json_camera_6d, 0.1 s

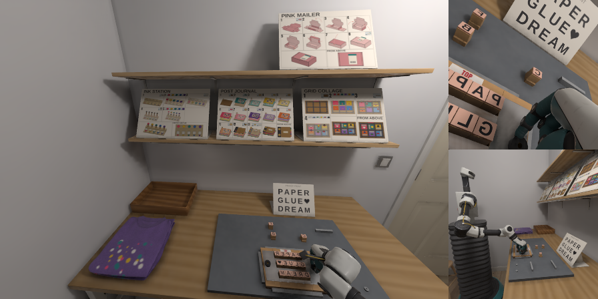R 385 499 639, 1 93 38, 26 -37 89, 7, tips 11 32 123, 19 63 125, 6 45 62, -10 43 56, -22 42 51. Base. Camera 757, 0 -93 -37
{"arm": {"position": [0.385, 0.499, 0.639], "rotation": [-0.965, -0.089, 0.247, 0.262, -0.369, 0.892], "gripper": 0.007, "thumb": [0.011, 0.032, 0.123], "index": [0.019, 0.063, 0.125], "middle": [0.006, 0.045, 0.062], "ring": [-0.010, 0.043, 0.056], "little": [-0.022, 0.042, 0.051]}, "base": [0.000, 0.000, 0.000]}

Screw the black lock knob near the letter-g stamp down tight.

{"arm": {"position": [0.385, 0.501, 0.639], "rotation": [-0.953, -0.106, 0.285, 0.304, -0.364, 0.880], "gripper": 0.000, "thumb": [0.030, 0.062, 0.109], "index": [0.020, 0.035, 0.112], "middle": [0.006, 0.045, 0.062], "ring": [-0.010, 0.043, 0.056], "little": [-0.022, 0.042, 0.051]}, "base": [0.000, 0.000, 0.000]}
